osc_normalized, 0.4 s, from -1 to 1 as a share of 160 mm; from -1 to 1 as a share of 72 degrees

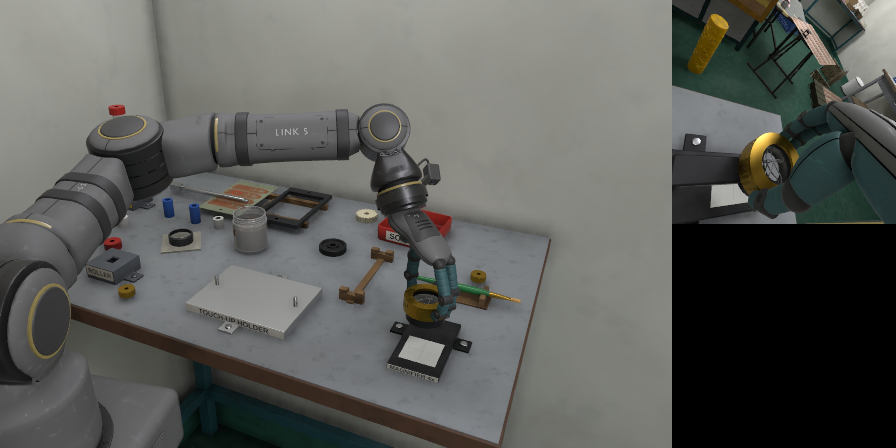R 346 -364 96, 0 0 -100, -77 -64 0, 53, tips 13 6 104, 18 72 105, 3 71 106. Base. Camera -274 -381 505, 87 19 -45, 22 -98 1

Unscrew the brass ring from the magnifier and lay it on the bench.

[-0.003, 0.003, -0.003, 0.000, 0.001, 0.130, 0.13, 0.027, 0.274, -0.081, -0.005, -0.182, -0.036, -0.001, -0.055, -0.017, 0.000, 0.000, 0.000]
